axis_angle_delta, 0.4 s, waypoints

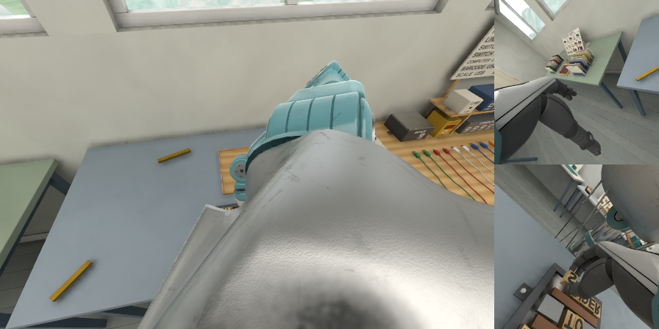R 110 -301 68, 0 0 -100, -50 86 0, 23, tips 15 28 124, 24 66 125, 7 66 125. L 407 309 380, 0 0 -100, -100 0 0, 96, tips 15 12 123, 21 -106 124, 4 -106 125. Base. Head -70 51. Camera 48 -72 685, 22 -60 -77, -94 -34 0

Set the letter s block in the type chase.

right position: -0.2 -0.1 -0.1; rotation: 0.18 0.38 -0.91 0.1; gripper: 0.8; thumb: 0.1 1.3 -0.3; index: -0.1 -0.5 -0.1; middle: -0.1 -0.7 -0.3
left position: 0.0 0.0 0.0
